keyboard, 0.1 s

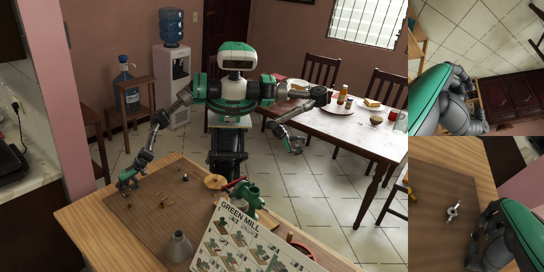R -348 1022 1125, 0 100 1, -98 0 -22, 16, tips 17 25 106, 17 69 107, 6 44 74, -10 40 66, -22 39 59. L 577 846 1308, 98 0 -18, 2 -99 15, 18, tips 17 -24 107, 17 -70 108, 6 -44 74, -9 -40 66, -21 -39 60. Base. Camera 1026, 2 52 85, 100 -4 0

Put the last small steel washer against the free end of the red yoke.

-
